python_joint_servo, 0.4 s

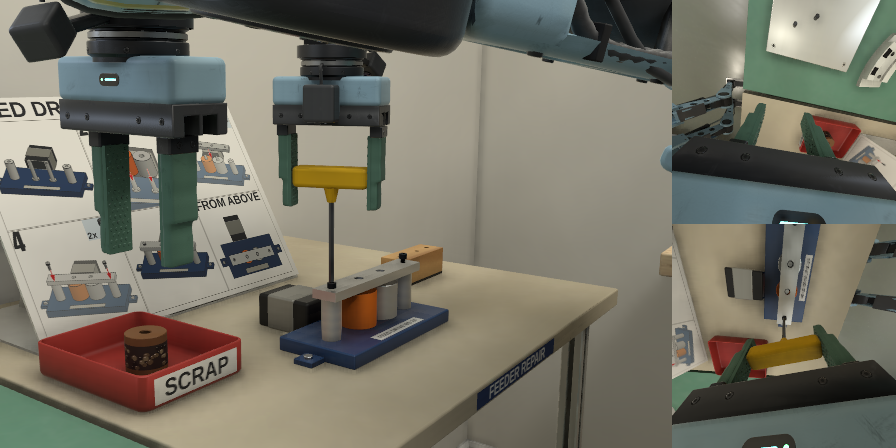R joints 135 -5 -105 74 115 -80 148, 482 88 170, 0 0 -100, -96 -27 0, 79. L joints 134 72 -100 112 -81 96 -54, 435 390 181, 1 0 -100, 100 -6 1, 50. Torso joints 433. Base. Camera 55 748 289, 53 -83 -19, -84 -54 0
right.servo_j([2.348, -0.079, -1.841, 1.283, 2.013, -1.402, 2.575])
right.gripper.move(0.079)
left.servo_j([2.345, 1.264, -1.740, 1.951, -1.412, 1.683, -0.943])
left.gripper.move(0.050)
torso.move(0.433)
base.move(0.000, 0.000, 0.000)

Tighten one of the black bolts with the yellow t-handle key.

right.servo_j([2.283, -0.068, -1.752, 1.278, 1.917, -1.468, 1.743])
right.gripper.move(0.069)
left.servo_j([2.340, 1.264, -1.744, 1.951, -1.414, 1.679, -0.943])
torso.move(0.434)
